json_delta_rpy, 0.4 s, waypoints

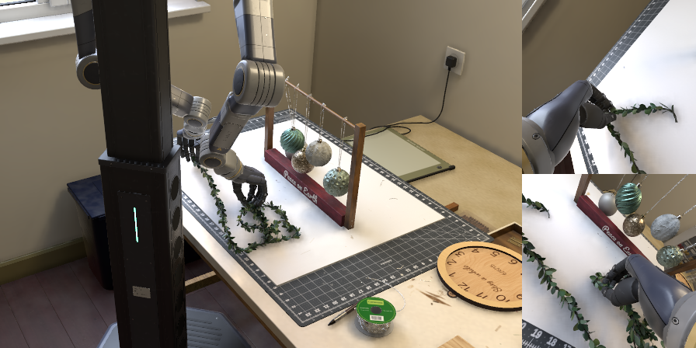R 96 -210 103, 4 -3 -100, 78 -63 4, 3, tips 16 40 123, 21 57 125, 4 58 125, -12 53 122, -28 55 109. L 303 -4 95, 0 0 -100, -89 -46 0, 0, tips 14 -40 125, 20 -55 126, 4 -51 125, -12 -47 122, -27 -49 109. Camera -1387 -538 1088, 84 17 -51, 21 -98 3

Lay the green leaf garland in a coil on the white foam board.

{"right": {"position": {"x": -29.8, "y": 24.8, "z": 5.2}, "rotation": {"roll": 0.0, "pitch": 0.0, "yaw": 15.7}, "grip": 0.00, "thumb": {"thumb_x": 1.2, "thumb_y": 15.2, "thumb_z": -6.2}, "index": {"index_x": -0.7, "index_y": -10.0, "index_z": -3.5}, "middle": {"middle_x": 1.0, "middle_y": -5.0, "middle_z": -2.0}, "ring": {"ring_x": 0.0, "ring_y": -0.7, "ring_z": 0.0}, "little": {"little_x": 0.0, "little_y": -1.6, "little_z": 0.0}}, "left": {"position": {"x": 2.8, "y": 1.7, "z": -0.5}, "thumb": {"thumb_x": 2.5, "thumb_y": -25.2, "thumb_z": -10.3}, "index": {"index_x": -0.3, "index_y": 15.1, "index_z": -5.9}, "middle": {"middle_x": 0.4, "middle_y": 6.0, "middle_z": -3.0}, "ring": {"ring_x": 0.0, "ring_y": -0.4, "ring_z": 0.0}, "little": {"little_x": 0.1, "little_y": 0.0, "little_z": 0.0}}}
